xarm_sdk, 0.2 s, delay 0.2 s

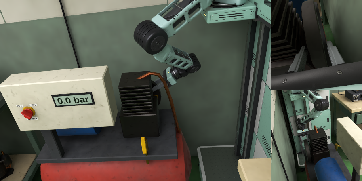R 553 -155 735, 86 0 -51, 0 -100 0, 46. Camera 482 916 1366, 14 -85 -51, -99 -8 -13
arm.set_servo_cartesian([553.0, -155.0, 735.3, -180.0, -59.4, 0.0])
arm.set_gripper_position(355)

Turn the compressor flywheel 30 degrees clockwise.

arm.set_servo_cartesian([537.0, -157.2, 778.4, -180.1, -58.0, 0.1])
